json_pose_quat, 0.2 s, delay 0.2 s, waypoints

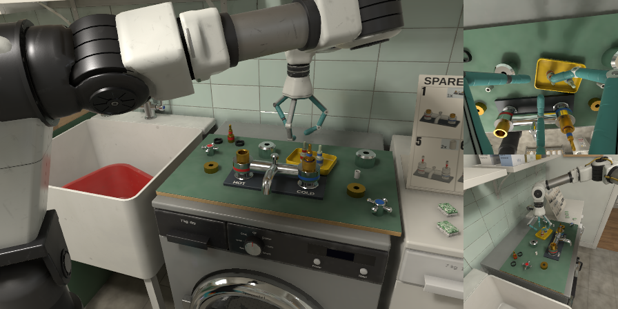R 354 -653 927, 0 0 -100, -94 -33 0, 43, tips 0 -28 167, 25 14 168, -24 14 168. Base. Camera -461 -253 1383, 85 -21 -48, -27 -96 -6
{"arm": {"position": [0.354, -0.653, 0.927], "rotation": [0.000, -0.815, 0.580, -0.002], "gripper": 0.043, "thumb": [0.000, -0.028, 0.167], "index": [0.025, 0.014, 0.168], "middle": [-0.024, 0.014, 0.168]}, "base": [0.000, 0.000, 0.000]}

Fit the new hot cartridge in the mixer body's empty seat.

{"arm": {"position": [0.442, -0.589, 0.943], "rotation": [-0.001, -0.815, 0.580, -0.001], "gripper": 0.044, "thumb": [0.000, -0.027, 0.167], "index": [0.025, 0.014, 0.167], "middle": [-0.024, 0.014, 0.167]}}
